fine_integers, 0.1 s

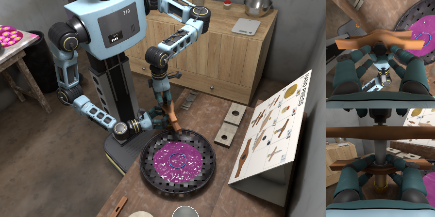R 414 -33 887, 34 94 0, 94 -34 0, 16, tips 19 -16 129, 19 16 129, -19 20 131, -19 -20 130. L 409 -45 987, 0 1 -100, 90 -44 -1, 40, tips 19 28 131, 19 -28 131, -19 -27 131, -19 27 131. Base. Camera 1025 -522 1745, -55 42 -72, 67 74 -8
41405,-3267,88702,-14597,-10243,-14599,1596,1868,-1613,12912,1857,1604,12948,-1857,1972,13050,-1857,-1996,13024,40937,-4503,98670,-26577,-16553,-108,4048,1865,2841,13095,1857,-2827,13112,-1857,-2670,13113,-1857,2693,13068,0,0,0

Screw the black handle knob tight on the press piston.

41353,-3299,88645,-14968,-9916,-14961,113,1849,1308,11302,1857,-2959,8920,-1857,-3019,8607,-1857,2995,8579,41629,-4682,98616,-22960,-21162,-163,4052,1865,2826,13095,1857,-2838,13106,-1857,-2711,13126,-1857,2745,13076,13,-1,2
